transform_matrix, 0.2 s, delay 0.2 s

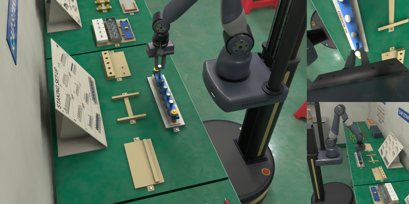R 368 -83 932, 1 0 -100, 100 0 1, 18. Base. Camera 698 1082 1925, -18 -68 -71, -97 25 0
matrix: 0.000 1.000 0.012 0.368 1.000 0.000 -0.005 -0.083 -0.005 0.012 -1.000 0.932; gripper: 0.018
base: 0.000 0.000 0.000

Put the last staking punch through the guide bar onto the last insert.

matrix: 0.001 1.000 0.011 0.367 1.000 -0.001 -0.005 -0.083 -0.005 0.011 -1.000 0.916; gripper: 0.000
base: 0.000 0.000 0.001
